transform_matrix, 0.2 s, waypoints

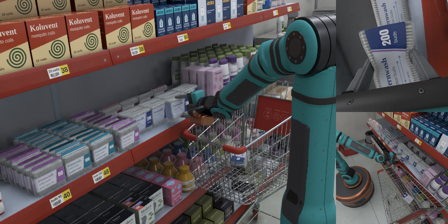R 689 197 912, 80 56 -21, -15 -16 -98, 66. Camera -689 404 1379, 94 -10 -33, -13 -99 -7
matrix: 0.576 -0.152 0.803 0.689 -0.816 -0.157 0.556 0.197 0.041 -0.976 -0.215 0.912; gripper: 0.066

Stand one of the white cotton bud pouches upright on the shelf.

matrix: 0.569 -0.154 0.808 0.700 -0.821 -0.156 0.549 0.209 0.041 -0.976 -0.216 0.902
